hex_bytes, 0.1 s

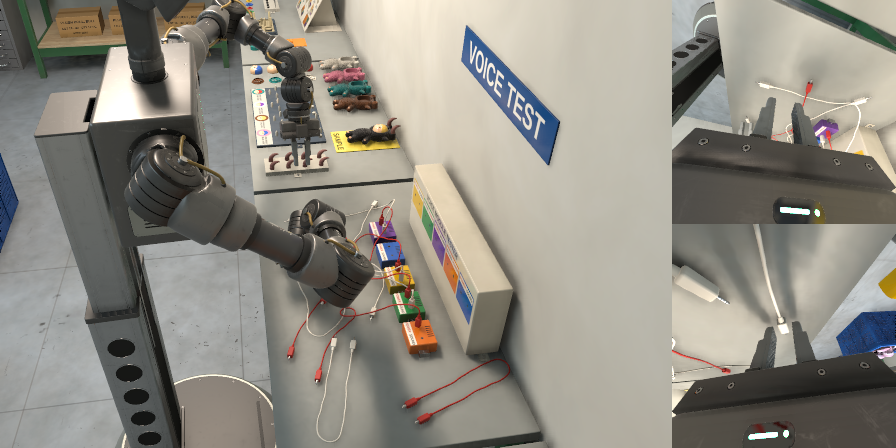R -124 1061 1234, -23 86 45, -89 0 -46, 24. L -96 934 1538, 5 94 -34, 97 3 24, 24. Base. Camera 1086, 0 60 80, 100 0 0

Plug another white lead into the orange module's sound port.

8077FE80C800800800FFF800800800800800800C8A800800800
